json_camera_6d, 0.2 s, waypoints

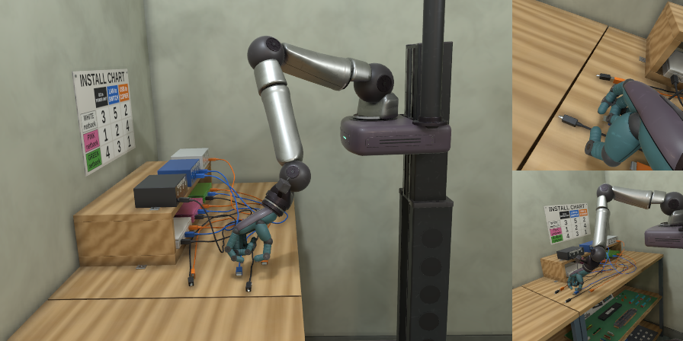R -15 218 1097, 2 98 -19, -100 4 7, 11, tips 17 29 106, 17 66 108, 7 44 74, -10 40 66, -21 39 60. Base. Camera 496, -5 -97 -22
{"arm": {"position": [-0.015, 0.218, 1.097], "rotation": [-0.074, -0.184, -0.980, -0.997, 0.036, 0.068], "gripper": 0.011, "thumb": [0.017, 0.029, 0.106], "index": [0.017, 0.066, 0.108], "middle": [0.007, 0.044, 0.074], "ring": [-0.010, 0.040, 0.066], "little": [-0.021, 0.039, 0.060]}, "base": [0.000, 0.000, 0.000]}

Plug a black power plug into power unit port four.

{"arm": {"position": [-0.015, 0.221, 1.097], "rotation": [-0.070, -0.187, -0.980, -0.997, 0.036, 0.064], "gripper": 0.011, "thumb": [0.016, 0.028, 0.107], "index": [0.017, 0.066, 0.108], "middle": [0.007, 0.044, 0.074], "ring": [-0.010, 0.040, 0.066], "little": [-0.021, 0.039, 0.060]}, "base": [0.000, 0.000, 0.000]}
